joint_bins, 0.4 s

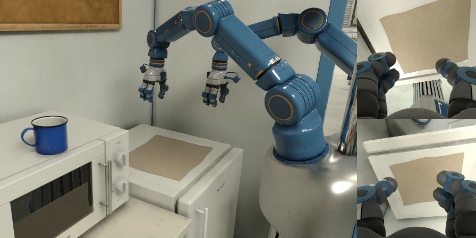R joints -40 62 15 67 -28 71 -62, 413 234 1120, 0 0 -100, -57 82 0, 55, tips 0 -40 116, 15 38 117, -15 38 117. L joints 23 36 -2 69 -20 65 107, 519 458 1115, 2 4 -100, 57 -82 -2, 55, tips 0 40 116, 15 -38 117, -15 -38 117. Torso joints 286. Camera -715 722 1426, 91 -27 -31, -27 -96 5

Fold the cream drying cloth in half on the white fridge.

120 181 132 70 119 132 91 105 128 128 128 128 127 128 128 127 128 127 184 118 61 133 130 157 108 128 127 128 128 129 128 128 129 128 128
